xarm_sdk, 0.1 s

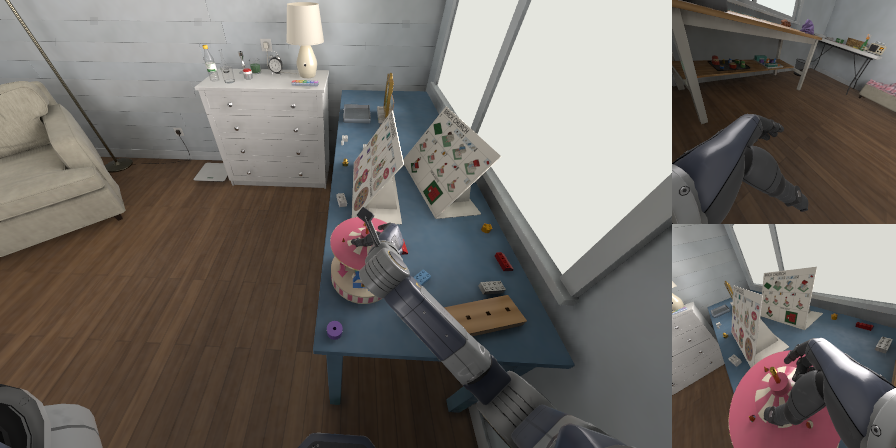R 588 -57 960, 62 45 -64, 60 -80 1, 50, tips 15 2 125, 15 91 126, 6 43 74, -10 41 63, -22 40 58. L 46 439 628, 37 67 -65, 87 -49 0, 96, tips 15 12 123, 21 -106 124, 4 -106 125, -13 -107 122, -28 -104 102. Base. Head 3 45. Camera 113 5 1471, 71 4 -71, 5 -100 0
right.set_servo_cartesian([587.6, -57.1, 960.3, 179.0, -49.8, 37.6])
right.set_gripper_position(444)
right.move_thumb(15.2, 2.2, 124.5)
right.move_index(15.2, 91.3, 125.6)
right.move_middle(6.4, 43.5, 73.7)
right.move_ring(-9.7, 40.7, 63.4)
right.move_little(-21.7, 39.6, 58.0)
left.set_servo_cartesian([45.6, 438.6, 628.4, 179.9, -49.8, 60.8])
left.set_gripper_position(850)
left.move_thumb(15.0, 12.0, 123.1)
left.move_index(21.1, -105.7, 124.2)
left.move_middle(4.0, -106.2, 125.3)
left.move_ring(-12.6, -106.9, 121.5)
left.move_little(-28.2, -104.4, 102.2)
base.move(0.0, 0.0, 0.0)
head.move(3.1, 45.0)

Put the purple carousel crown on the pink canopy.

right.set_servo_cartesian([576.1, -65.2, 974.6, 179.0, -49.8, 37.5])
right.set_gripper_position(443)
right.move_thumb(15.3, 2.3, 124.5)
right.move_index(15.3, 92.0, 125.1)
right.move_middle(5.8, 43.4, 73.2)
right.move_ring(-9.7, 40.7, 65.4)
right.move_little(-20.7, 39.6, 59.0)
left.set_servo_cartesian([45.5, 438.6, 628.4, 179.9, -49.9, 60.8])
